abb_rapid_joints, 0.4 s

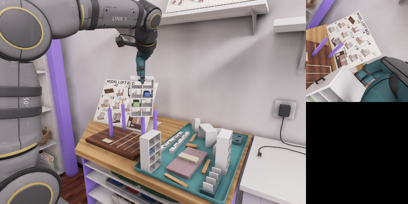R joints 11 -1 4 86 30 68 -52, 474 41 350, 4 2 -100, 76 64 4, 30, tips 13 16 104, 20 59 106, 5 58 105. Torso joints 490. Base. Camera -45 -349 438, 80 54 -26, 55 -83 -2
MoveAbsJ [11.5,-0.7,4.4,86.1,30.0,68.3,-52.0], vmax, fine, tool0;
g_MoveTo 30.3;
Set_thumb [12.5,15.7,104.3];
Set_index [20.2,59.2,105.5];
Set_middle [5.2,58.1,105.0];
Set_torso [490.5];
Set_base [0.0,0.0,0.0];

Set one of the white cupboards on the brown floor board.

MoveAbsJ [9.2,7.0,7.2,84.3,35.7,71.1,-68.6], vmax, fine, tool0;
g_MoveTo 27.0;
Set_thumb [12.7,17.8,104.1];
Set_index [19.9,57.1,104.9];
Set_middle [5.2,58.4,105.6];
Set_base [-0.2,0.0,0.0];
